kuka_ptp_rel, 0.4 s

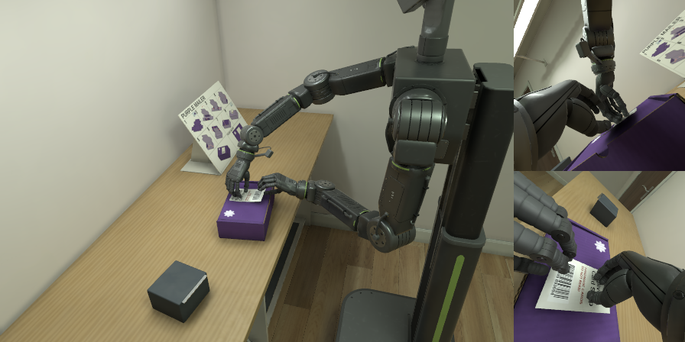R joints 74 10 -104 57 106 -36 -35, 580 34 886, -1 -4 -100, 33 94 -4, 21, tips 14 23 104, 18 57 105, 3 57 105, -10 59 102, -23 60 92. L joints 0 4 -44 89 81 53 -80, 500 29 909, 86 13 -50, -49 -6 -87, 21, tips 13 -23 105, 17 -56 105, 3 -57 105, -11 -56 102, -23 -58 92. Torso joints 811. Base. Camera 143 1010 1629, 31 -79 -53, -95 -32 -7

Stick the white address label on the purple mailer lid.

R: PTP_REL {A1 2.05, A2 1.66, A3 -0.93, A4 4.23, A5 -1.36, A6 0.27, A7 3.58}
R: GRIP(26.9)
R: SET_index({index_x -0.1, index_y 1.3, index_z 0.2})
R: SET_middle({middle_x 1.0, middle_y 1.6, middle_z 0.1})
L: PTP_REL {A1 -8.29, A2 6.25, A3 1.75, A4 14.59, A5 2.00, A6 -1.42, A7 -5.16}
L: GRIP(31.9)
L: SET_thumb({thumb_x -0.1, thumb_y 5.3, thumb_z 0.0})
L: SET_index({index_x 0.0, index_y -4.1, index_z 0.0})
L: SET_middle({middle_x 0.0, middle_y -3.5, middle_z 0.0})
L: SET_ring({ring_x 0.0, ring_y -4.1, ring_z 0.0})
L: SET_little({little_x 0.1, little_y -5.1, little_z 0.1})
